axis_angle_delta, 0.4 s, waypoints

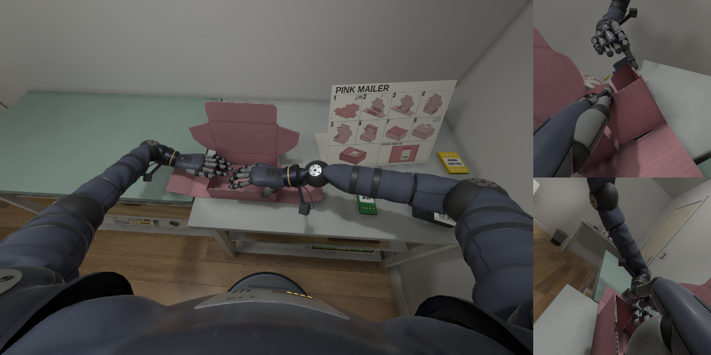R 414 79 897, 3 53 -85, 4 85 53, 96, tips 14 -8 123, 21 104 125, 4 106 126, -13 107 122, -28 103 103. L 496 238 810, -10 -47 -88, 0 88 -47, 23, tips 43 -109 71, 26 -141 100, 4 -153 102, -18 -145 97, -39 -121 87. Base. Head 4 58. Camera 116 3 1458, 53 3 -85, 6 -100 0

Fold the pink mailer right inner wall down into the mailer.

right position: 0.1 0.1 -0.1; rotation: -0.86 0.40 0.31 0.4; thumb: 0.1 -0.3 0.0; index: 0.0 0.2 -0.1; ring: 0.0 0.0 0.0; little: 0.0 0.1 -0.1
left position: -0.7 0.2 -1.8; rotation: 0.90 0.40 -0.18 1.9; gripper: 3.3; thumb: 1.4 1.0 0.9; index: 0.1 -0.2 -0.3; middle: 0.0 0.0 0.0; ring: 0.0 0.0 0.0; little: -0.1 0.1 0.1
base: 0.0 0.0 0.0
head: -0.1 -0.1
